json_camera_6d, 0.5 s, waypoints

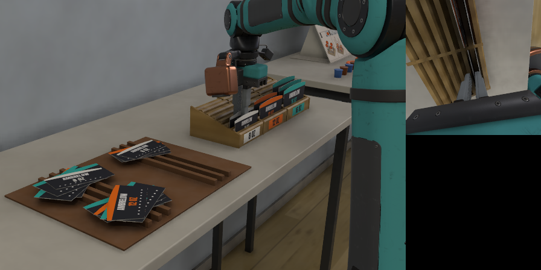R 94 -59 1225, -2 94 34, 82 21 -53, 10. Camera 430, 2 -94 -34
{"arm": {"position": [0.094, -0.059, 1.225], "rotation": [0.568, -0.271, 0.777, 0.823, 0.212, -0.527], "gripper": 0.010}}

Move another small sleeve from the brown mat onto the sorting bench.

{"arm": {"position": [0.048, -0.081, 1.186], "rotation": [0.568, -0.271, 0.777, 0.823, 0.213, -0.527], "gripper": 0.010}}
